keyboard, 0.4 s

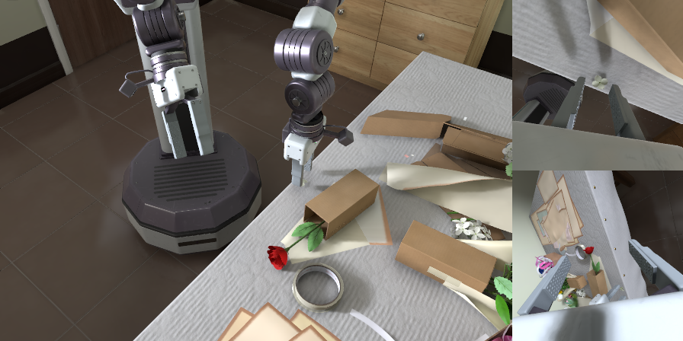R -122 525 575, 22 77 -60, -54 61 57, 104. L 92 688 662, 0 100 0, -46 0 -89, 41. Camera 704, -1 71 70, 100 1 0

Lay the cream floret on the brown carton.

L> d1 s3
